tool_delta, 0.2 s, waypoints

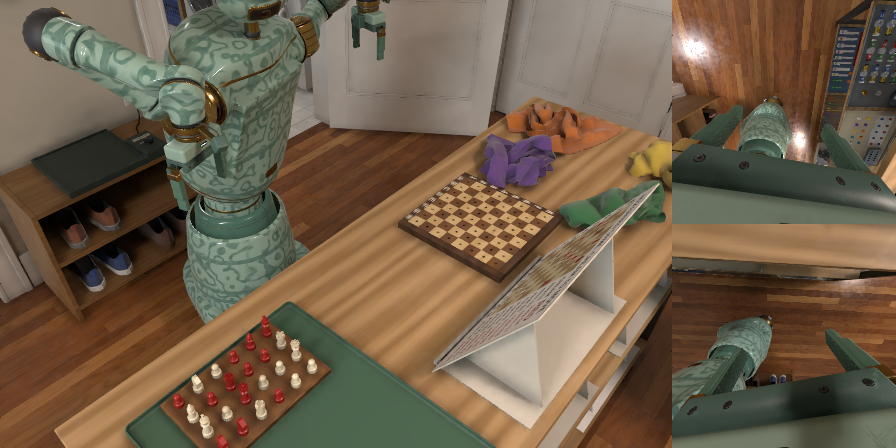R -282 646 901, 0 100 0, -47 0 -88, 110. L 79 683 1655, 0 100 0, 56 -1 -83, 110. Base. Camera 1630, -2 64 77, 100 3 0

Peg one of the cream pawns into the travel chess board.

R501500500 L500500500501500501500 B506501500
